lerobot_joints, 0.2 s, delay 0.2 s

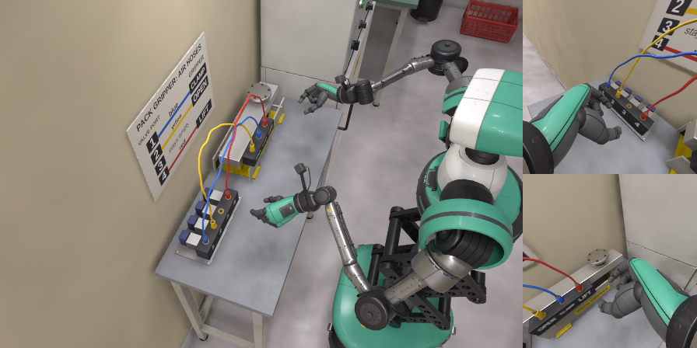R joints 80 77 -82 129 27 -65 140, 538 -252 211, 62 43 -65, 58 -82 1, 26, tips 15 19 124, 15 75 125, 7 44 74, -10 40 66, -21 39 59. L joints 27 28 -33 120 -12 -88 115, 556 160 147, 68 -31 -67, -44 -90 -3, 27, tips 16 -18 124, 15 -75 126, 6 -44 74, -10 -40 66, -21 -39 60. Torso joints 291. Base. Camera 324 770 1188, 21 -56 -80, -94 -34 -1
{"right_j1.pos": 80.4, "right_j2.pos": 76.9, "right_j3.pos": -82.3, "right_j4.pos": 129.5, "right_j5.pos": 26.7, "right_j6.pos": -64.9, "right_j7.pos": 139.6, "right_grip.pos": 27, "right_thumb_x.pos": 15.2, "right_thumb_y.pos": 18.5, "right_thumb_z.pos": 124.3, "right_index_x.pos": 15.1, "right_index_y.pos": 75.2, "right_index_z.pos": 125.5, "right_middle_x.pos": 6.6, "right_middle_y.pos": 43.9, "right_middle_z.pos": 74.1, "right_ring_x.pos": -9.6, "right_ring_y.pos": 40.4, "right_ring_z.pos": 65.8, "right_little_x.pos": -21.1, "right_little_y.pos": 39.2, "right_little_z.pos": 59.2, "left_j1.pos": 26.8, "left_j2.pos": 27.6, "left_j3.pos": -33.5, "left_j4.pos": 120.1, "left_j5.pos": -12.5, "left_j6.pos": -88.2, "left_j7.pos": 114.5, "left_grip.pos": 28, "left_thumb_x.pos": 15.5, "left_thumb_y.pos": -17.7, "left_thumb_z.pos": 124.4, "left_index_x.pos": 15.0, "left_index_y.pos": -75.2, "left_index_z.pos": 125.5, "left_middle_x.pos": 6.2, "left_middle_y.pos": -43.9, "left_middle_z.pos": 73.8, "left_ring_x.pos": -9.8, "left_ring_y.pos": -39.9, "left_ring_z.pos": 66.0, "left_little_x.pos": -21.5, "left_little_y.pos": -38.7, "left_little_z.pos": 59.9, "t1.pos": 291.1, "forward.pos": 0.0, "left.pos": 0.0, "turn_left.pos": 0.0}

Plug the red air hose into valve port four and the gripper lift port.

{"done": true}
